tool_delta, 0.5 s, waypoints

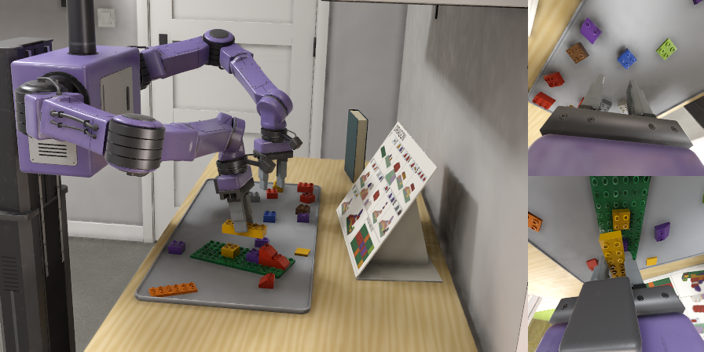R -29 552 1357, 20 98 -7, 29 0 96, 31. L 39 556 1658, 0 100 0, -88 0 -47, 42. Base. Camera 655, 1 31 95, 100 -3 0

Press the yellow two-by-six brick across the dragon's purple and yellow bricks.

R510517516503500515490 L390438529500499534500 B500500500
